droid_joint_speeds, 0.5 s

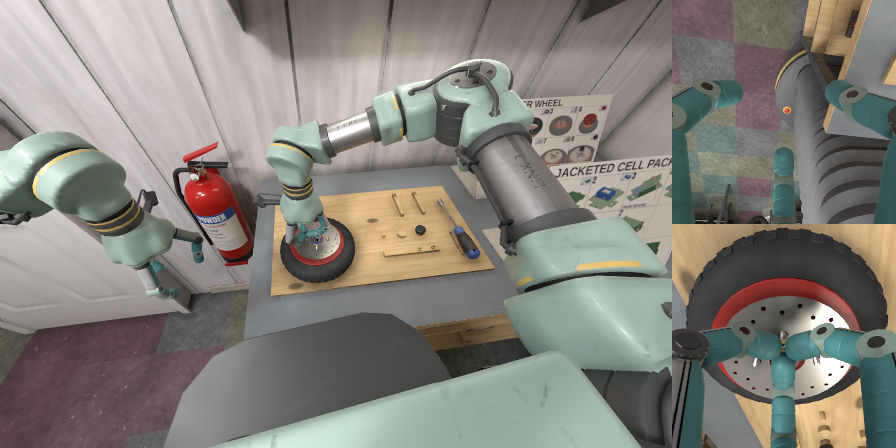R joints 102 14 -111 99 -105 84 -78, 471 -21 89, 0 0 -100, 70 -72 0, 5, tips 0 -11 132, 8 5 132, -9 5 133. L joints 99 54 -94 127 -119 108 -19, 393 241 148, 1 0 -100, 54 -84 0, 70, tips 0 43 147, 37 -21 147, -37 -21 147. Torso joints 388. Base. Head -13 49. Camera 102 -15 559, 63 -14 -76, -22 -98 0

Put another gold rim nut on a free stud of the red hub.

[-0.02, -0.01, -0.01, -0.01, -0.02, -0.02, 0.01, 1.00, 0.000, 0.000, 0.000, 0.000, 0.000, 0.000, 0.000, 0.000, 0.000, 0.00, 0.00, 0.00, 0.00, 0.00, 0.00, 0.00, 0.51, 0.000, 0.000, 0.000, 0.000, 0.000, 0.000, 0.000, 0.000, 0.000, 0.000, 0.000, 0.000, 0.000, 0.00, 0.00]
